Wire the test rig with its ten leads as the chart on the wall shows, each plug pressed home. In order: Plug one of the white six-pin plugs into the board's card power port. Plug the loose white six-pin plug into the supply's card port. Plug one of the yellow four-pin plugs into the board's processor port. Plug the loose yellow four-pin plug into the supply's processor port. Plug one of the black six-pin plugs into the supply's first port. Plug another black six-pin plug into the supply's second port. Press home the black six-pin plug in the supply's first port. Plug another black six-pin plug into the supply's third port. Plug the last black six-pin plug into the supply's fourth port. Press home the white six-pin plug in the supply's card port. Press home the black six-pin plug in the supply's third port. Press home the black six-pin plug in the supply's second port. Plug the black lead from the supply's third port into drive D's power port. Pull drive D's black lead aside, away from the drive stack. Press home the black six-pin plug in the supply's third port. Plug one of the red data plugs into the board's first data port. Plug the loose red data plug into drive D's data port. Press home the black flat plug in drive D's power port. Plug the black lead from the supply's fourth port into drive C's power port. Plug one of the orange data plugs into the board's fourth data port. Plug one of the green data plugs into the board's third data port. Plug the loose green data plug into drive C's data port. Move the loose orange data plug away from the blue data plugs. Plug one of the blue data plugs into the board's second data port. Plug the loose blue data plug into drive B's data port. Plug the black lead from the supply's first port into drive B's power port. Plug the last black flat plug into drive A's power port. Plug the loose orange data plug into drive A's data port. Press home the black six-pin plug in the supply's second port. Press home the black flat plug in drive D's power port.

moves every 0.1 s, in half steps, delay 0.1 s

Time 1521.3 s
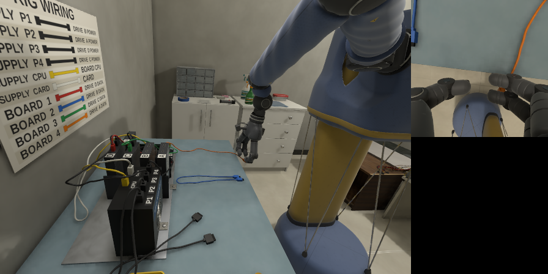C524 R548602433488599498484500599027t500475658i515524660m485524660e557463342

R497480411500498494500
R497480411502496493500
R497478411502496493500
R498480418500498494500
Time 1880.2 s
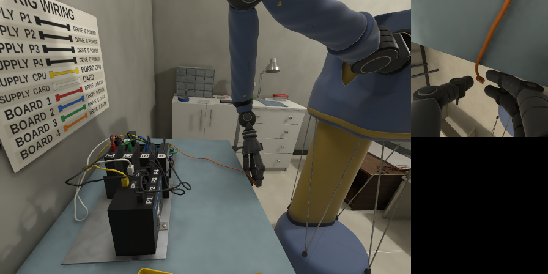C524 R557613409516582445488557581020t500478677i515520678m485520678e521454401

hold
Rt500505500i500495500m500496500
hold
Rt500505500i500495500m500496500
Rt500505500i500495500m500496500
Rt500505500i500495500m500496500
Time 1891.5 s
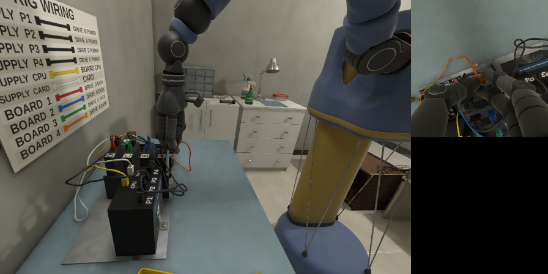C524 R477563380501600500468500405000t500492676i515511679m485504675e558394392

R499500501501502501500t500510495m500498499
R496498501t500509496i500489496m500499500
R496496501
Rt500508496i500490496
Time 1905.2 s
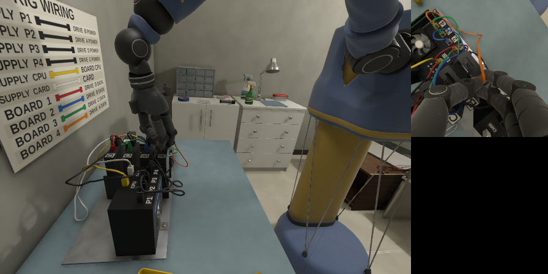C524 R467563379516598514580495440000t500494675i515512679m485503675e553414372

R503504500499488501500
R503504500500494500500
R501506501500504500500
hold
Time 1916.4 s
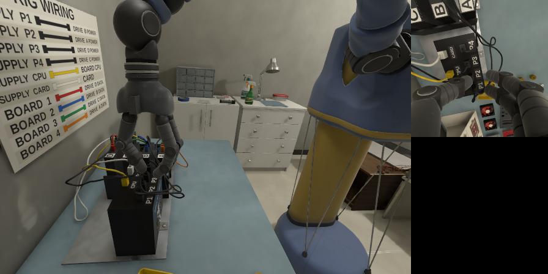C524 R471555339506599491599493484022t500476677i515520678m485520678e564409365

R500472500
Rt500501500
hold
hold
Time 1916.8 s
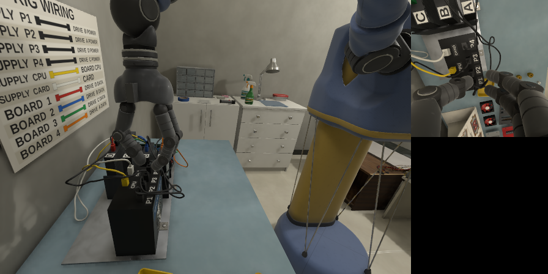C524 R471551339506599492599493485020t500478677i515520678m485520678e565406366

R493502501489506497500t500503499i500498500m500497499
R484506501475512494500t500512495i500491497m500490496
R479510504470514493500t500503499i500498499m500497499
R482514504472512494500t500510496i500492497m500492497
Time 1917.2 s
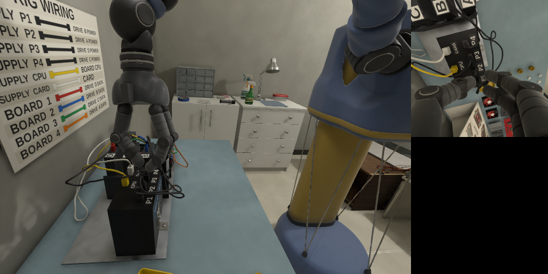C524 R468552339508598480597488480008t500485674i515516677m485515676e559406373

R490518498477510497500t500497503i500502502m500503502
R496522496486506500500t500503500i500497500m500497500
R500520494494504500500t500494503i500504502m500504502
R503518497i500502501
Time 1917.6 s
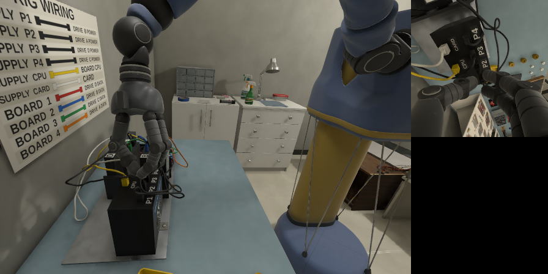C524 R466557337509594467596483476005t500486675i515514677m485513677e550408383

R501514499
R501512501
hold
R503500503m500501501
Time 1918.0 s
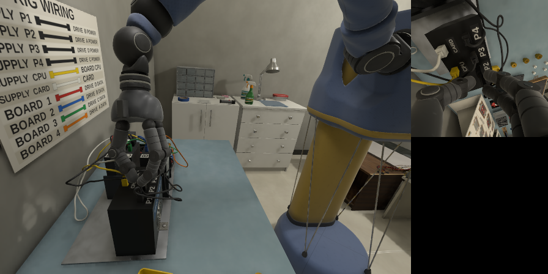C524 R466561337509594467595483476012t500482676i515516678m485516678e549411383

hold
Rm500501501
hold
R504498501
hold
R504498501
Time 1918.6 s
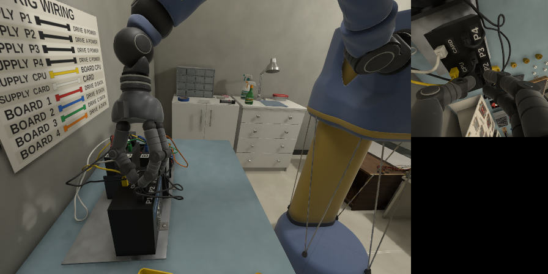C524 R466561337509594467595483475012t500482677i515516678m485517678e549411383

Rm500501500
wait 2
Rt500505500i500495500m500495500
hold
Rt500505500i500495500m500495500
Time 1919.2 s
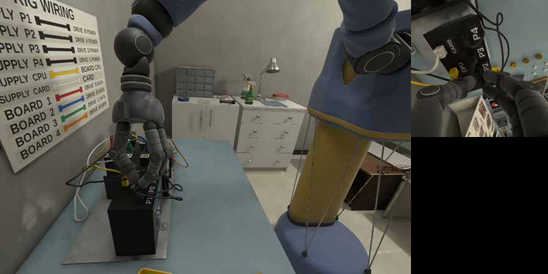C524 R466561337509594467595483475011t500483677i515516678m485516678e549411382

Rt500505500i500495500m500495500
Rt500505500i500495500m500495500
Rt500505500i500495500m500494500
Rt500506500i500495500m500493499
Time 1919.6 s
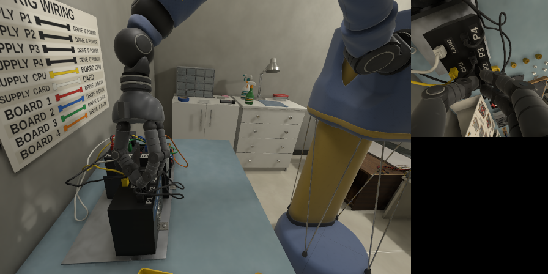C524 R466561337509594467595483475000t500488677i515509678m485512679e549411382

Rt500501499i500494499m500493499
Rt500504498i500496498m500496498
Rt500508496i500494497m500493497
Rt500509497
hold
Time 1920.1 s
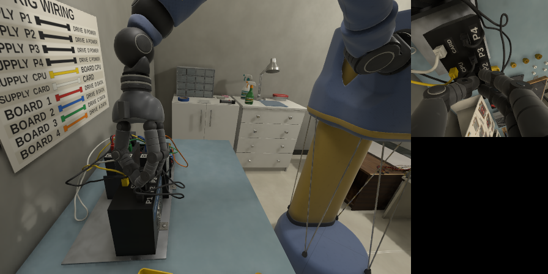C524 R466561337509594467595483475000t500490677i515507678m485508679e549411382

hold
R503496503
R503494503
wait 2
R503494503
hold
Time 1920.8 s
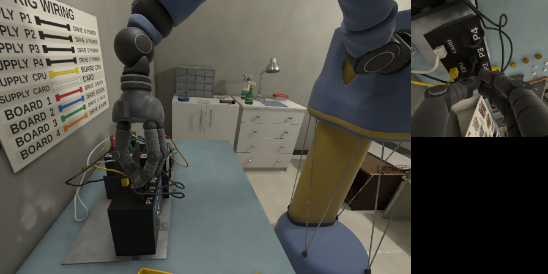C524 R466561337509594467595483475000t500490677i515507678m485508679e549411382

hold
R501496501494500500500t500508497i500494498
R503500503492500500500t500509496i500493497m500493497
R501502504490500498500t500507497i500495498m500494498
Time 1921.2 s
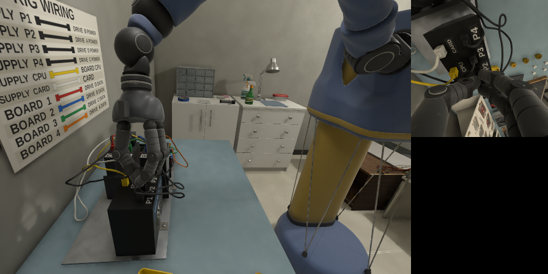C524 R466561337509593465595482476000t500491677i515507678m485508679e548410383

R503502503490500498500
R501504501492500500500
R501504501492500500500
R501506501
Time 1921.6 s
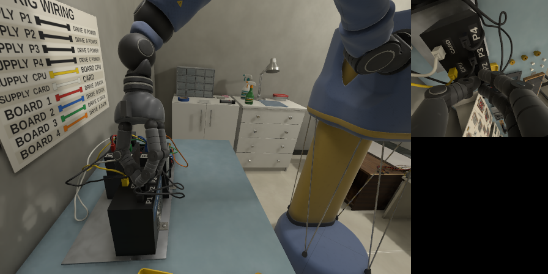C524 R466561337509591459595480477000t500491677i515507678m485508679e546411387

R501506501494500500500
R503506500
hold
hold
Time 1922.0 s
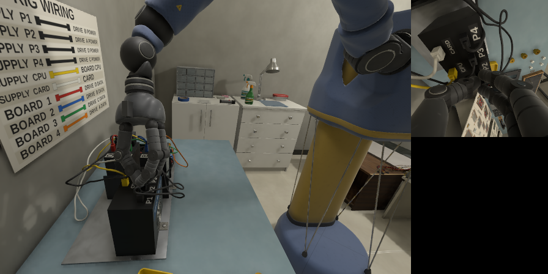C524 R466561337510589456595479478000t500491677i515507678m485508679e544412389

Rt500505498i500496499m500496498
R501502501t500499499i500502500m500502499
Rt500492499i500508500m500508499
R501500501t500490500i500510500m500509500
Rt500491500i500511501m500509500
R504494501m500507501
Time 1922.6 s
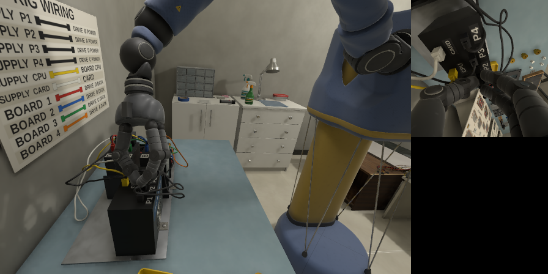C524 R466562337510589456595479478006t500485676i515513677m485514678e544412389

R503486503i500502500m500502500
R503480503
R503472506i500499500
R501466507503500500500t500501500m500499500
